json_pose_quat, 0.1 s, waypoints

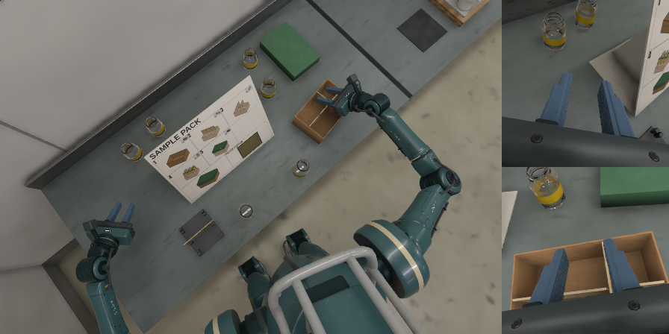R 556 -434 127, 71 28 -64, 37 -93 2, 40. L 526 348 207, 66 -46 -59, -57 -82 1, 30. Base. Camera 270 49 1121, 18 -11 -98, -50 -87 0
{"right": {"position": [0.556, -0.434, 0.127], "rotation": [0.073, -0.889, -0.176, -0.416], "gripper": 0.040}, "left": {"position": [0.526, 0.348, 0.207], "rotation": [0.139, 0.851, -0.263, 0.433], "gripper": 0.030}, "base": [0.000, 0.000, 0.000]}

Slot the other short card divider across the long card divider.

{"right": {"position": [0.520, -0.314, 0.138], "rotation": [0.131, -0.858, -0.290, -0.403]}, "left": {"rotation": [0.139, 0.850, -0.264, 0.435]}}
